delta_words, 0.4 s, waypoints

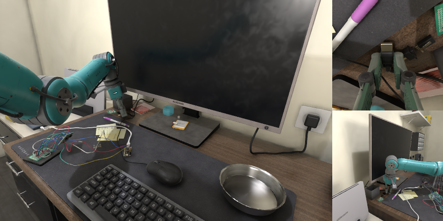R -181 360 810, 27 96 7, -25 0 97, 15. Camera 387, 1 39 92, 100 -3 0

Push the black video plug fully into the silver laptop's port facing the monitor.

R left 18 up 40 near 4 tipaway 13 cw 8 tipright 5 close 15
